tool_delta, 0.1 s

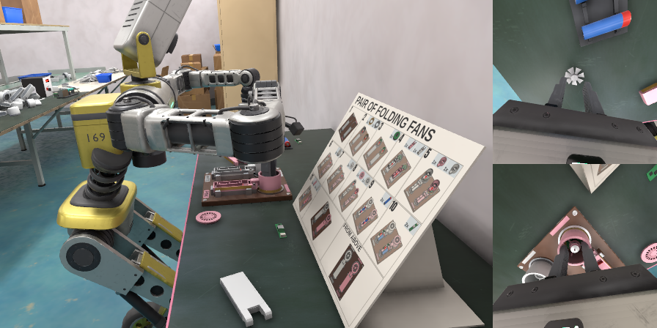R 41 351 907, 0 100 0, -44 0 -90, 26. L 3 365 1388, 0 100 0, -44 0 -90, 32. Base. Camera 1155, -2 33 94, 100 5 0

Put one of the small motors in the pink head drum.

R500500496500500500504 B500500500
